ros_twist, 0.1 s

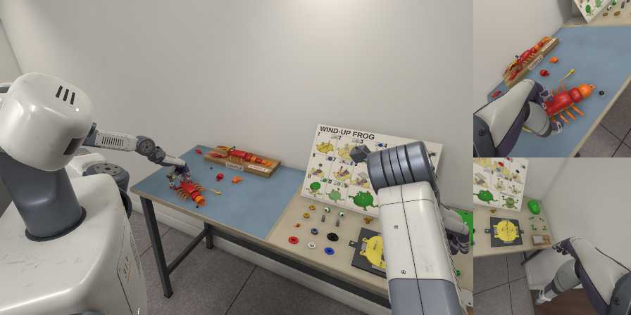R 633 -129 289, 0 0 -100, 100 0 0, 96, tips 15 -12 123, 21 106 124, 4 106 125, -13 107 122, -28 104 102. L 259 593 60, 6 -15 -99, -94 -35 0, 30, tips 15 -15 125, 15 -78 126, 6 -43 74, -10 -40 66, -21 -39 60. Base. Camera 228 -386 685, 24 85 -48, 96 -29 -3

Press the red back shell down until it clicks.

right_twist: {linear: {x: 0.000, y: 0.000, z: 0.000}, angular: {x: 0.00, y: 0.00, z: 0.00}}
right_gripper: {position: 0.096}
right_thumb: {thumb_x: 0.000, thumb_y: 0.000, thumb_z: 0.000}
right_index: {index_x: 0.000, index_y: 0.000, index_z: 0.000}
right_middle: {middle_x: 0.000, middle_y: 0.000, middle_z: 0.000}
right_ring: {ring_x: 0.000, ring_y: 0.000, ring_z: 0.000}
right_little: {little_x: 0.000, little_y: 0.000, little_z: 0.000}
left_twist: {linear: {x: 0.000, y: 0.000, z: 0.000}, angular: {x: 0.00, y: 0.00, z: 0.00}}
left_gripper: {position: 0.030}
left_thumb: {thumb_x: 0.000, thumb_y: 0.000, thumb_z: 0.000}
left_index: {index_x: 0.000, index_y: 0.000, index_z: 0.000}
left_middle: {middle_x: 0.000, middle_y: 0.000, middle_z: 0.000}
left_ring: {ring_x: 0.000, ring_y: 0.000, ring_z: 0.000}
left_little: {little_x: 0.000, little_y: 0.000, little_z: 0.000}
cmd_vel: {linear: {x: 0.000, y: 0.000}, angular: {z: 0.00}}
